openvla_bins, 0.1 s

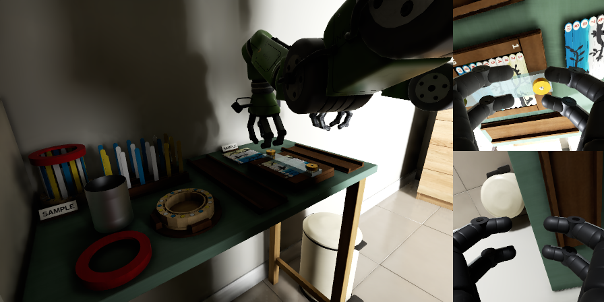R 352 -74 789, 4 94 33, -95 14 -29, 32, tips 19 -24 131, 18 24 131, -18 23 130, -18 -23 130. L 113 -16 665, 11 93 35, -32 -30 90, 31, tips 18 24 130, 18 -24 131, -18 -24 130, -18 24 131. Base. Camera 280, -4 -94 -33

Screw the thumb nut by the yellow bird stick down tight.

128 128 128 128 128 128 64 128 128 128 128 128 128 128 128 128 128 128 128 115 130 117 127 119 126 63 128 128 128 128 128 128 128 128 128 128 128 128 128 128 128
